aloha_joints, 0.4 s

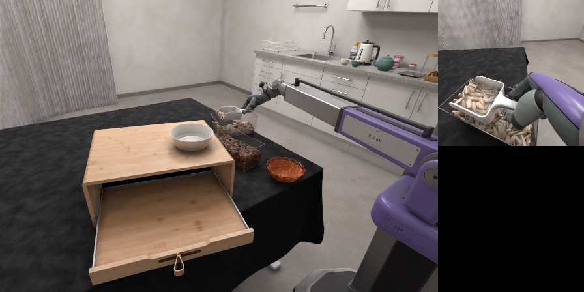R joints 105 90 322 40 -59 1, -34 -903 122, 65 -7 -76, -20 -98 -8, 12, tips 15 32 121, 24 61 123, 6 57 122, -8 29 64, -17 31 57. Torso joints 520. Camera 849 59 594, -53 -70 -47, -81 58 4
[1.825, 1.575, 0.322, 0.694, -1.022, 0.022, 0.13, 0.015, 0.032, 0.121, 0.024, 0.061, 0.123, 0.006, 0.057, 0.122, -0.008, 0.029, 0.064, -0.017, 0.031, 0.057, 0.520]

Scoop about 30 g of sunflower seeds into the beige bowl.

[1.894, 1.537, 0.324, 1.040, -1.062, -0.053, 0.00, 0.018, 0.051, 0.114, 0.022, 0.053, 0.121, 0.006, 0.052, 0.120, -0.008, 0.029, 0.063, -0.017, 0.031, 0.057, 0.520]
